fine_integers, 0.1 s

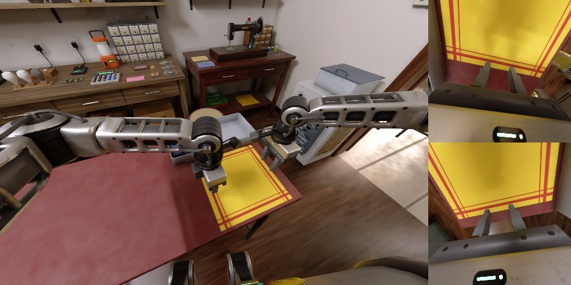R 386 -238 45, -1 4 -100, 97 25 0, 39. L 332 -29 45, 1 -3 -100, -97 -25 0, 39. Base. Camera 119 -10 456, 68 -9 -73, -13 -99 0
38552,-23755,4468,-19070,-24607,-357,3902,33242,-2876,4510,24708,-19084,370,3887,0,0,0

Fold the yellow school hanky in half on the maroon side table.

38565,-23615,1995,-19086,-24608,-379,3902,33139,-2712,2071,24707,-19076,386,3887,-14,1,2
